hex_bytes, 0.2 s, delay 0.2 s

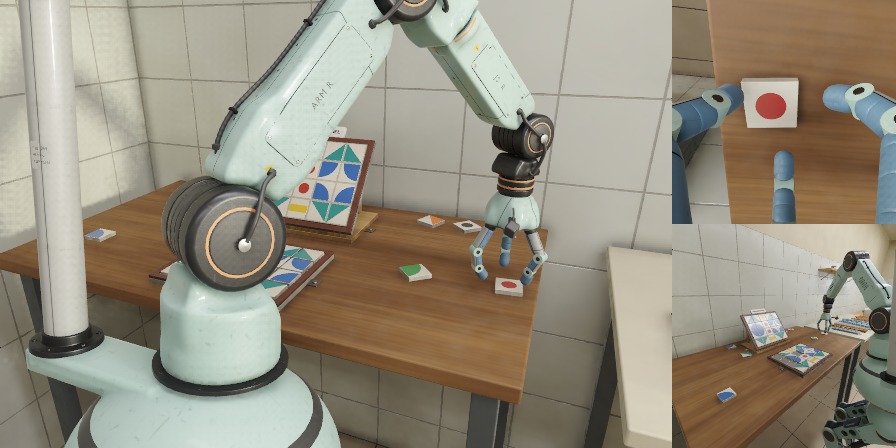R 304 430 845, -1 100 1, -67 -1 74, 66, tips 0 -42 147, 35 21 147, -35 21 146. Base. Camera 471, 0 37 93, 100 1 0

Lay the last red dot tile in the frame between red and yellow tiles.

8037FC802800800800874800800800800800800800800800800800800
